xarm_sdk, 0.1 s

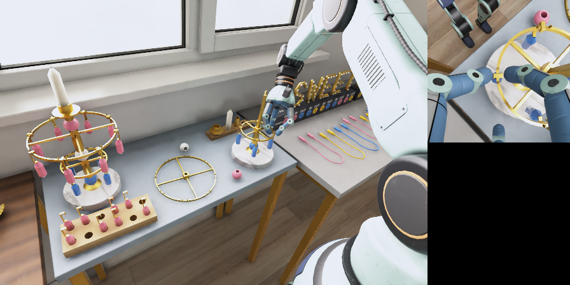R 413 -195 112, -40 45 -80, 90 35 -25, 64, tips 0 -17 145, 14 7 146, -75 43 144. Base. Camera -16 363 574, 63 -46 -62, -54 -84 7
arm.set_servo_cartesian([413.4, -195.5, 112.4, -162.8, -33.2, 101.8])
arm.set_gripper_position(381)
arm.move_thumb(0.0, -16.7, 145.2)
arm.move_index(14.3, 7.4, 146.3)
arm.move_middle(-75.2, 43.4, 144.3)
base.move(0.0, 0.0, 0.0)

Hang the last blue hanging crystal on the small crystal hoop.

arm.set_servo_cartesian([413.4, -195.6, 112.7, -162.8, -33.2, 101.8])
arm.set_gripper_position(404)
arm.move_thumb(0.0, -18.6, 145.2)
arm.move_index(16.7, 9.4, 146.3)
arm.move_middle(-75.5, 43.5, 144.1)
